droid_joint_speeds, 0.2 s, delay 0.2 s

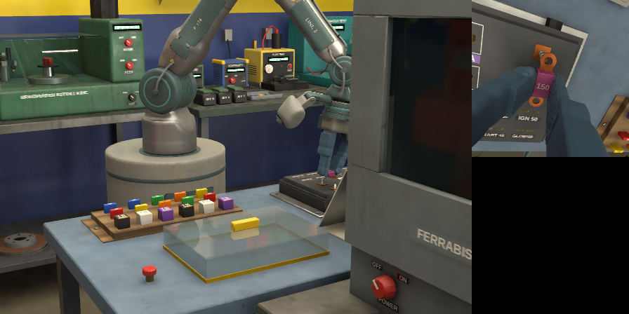R joints -37 29 113 -14 46 -134, 428 245 88, 0 -21 -98, 1 -98 21, 18. Torso joints 222. Base. Camera 1661 -698 499, -85 48 -24, 49 87 0

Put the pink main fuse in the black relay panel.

[0.00, 0.00, 0.00, 0.00, 0.00, 0.00, 1.00, 0.000, 0.000, 0.000, 0.00]
